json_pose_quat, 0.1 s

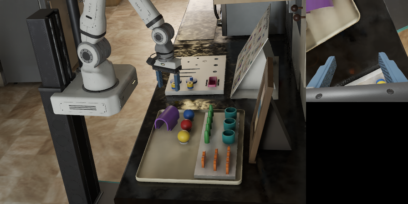R 394 -75 99, 0 1 -100, -94 35 0, 72. Base. Camera 871 -1664 939, -29 83 -48, 96 27 -11
{"arm": {"position": [0.394, -0.075, 0.099], "rotation": [0.003, -0.571, 0.821, 0.003], "gripper": 0.072}, "base": [0.000, 0.000, 0.000]}

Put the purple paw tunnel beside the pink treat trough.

{"arm": {"position": [0.399, -0.129, 0.107], "rotation": [-0.001, -0.592, 0.806, 0.001]}}
